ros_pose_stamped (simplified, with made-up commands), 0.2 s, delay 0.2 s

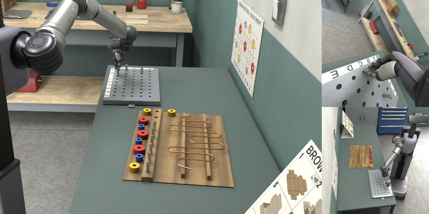R 612 -155 66, 0 1 -100, 69 72 1, 2, tips 13 30 105, 20 43 106, 5 46 105, -8 35 50. Base. Camera -938 -889 689, 86 29 -43, 34 -94 4
pose: {position: {x: 0.6118, y: -0.1553, z: 0.0657}, orientation: {x: 0.371, y: 0.929, z: 0.004, w: 0.001}}
gripper: {position: 0.0023}
thumb: {thumb_x: 0.0127, thumb_y: 0.0297, thumb_z: 0.1046}
index: {index_x: 0.0198, index_y: 0.0431, index_z: 0.1058}
middle: {middle_x: 0.0053, middle_y: 0.0460, middle_z: 0.1053}
ring: {ring_x: -0.0083, ring_y: 0.0348, ring_z: 0.0505}
base: {forward: 0.0000, left: 0.0000, turn_left: 0.000}

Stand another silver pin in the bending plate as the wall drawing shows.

pose: {position: {x: 0.6127, y: -0.1550, z: 0.0598}, orientation: {x: 0.371, y: 0.929, z: 0.003, w: 0.001}}
gripper: {position: 0.0000}
thumb: {thumb_x: 0.0141, thumb_y: 0.0363, thumb_z: 0.1027}
index: {index_x: 0.0197, index_y: 0.0431, index_z: 0.1055}
middle: {middle_x: 0.0052, middle_y: 0.0440, middle_z: 0.1044}
ring: {ring_x: -0.0083, ring_y: 0.0348, ring_z: 0.0504}
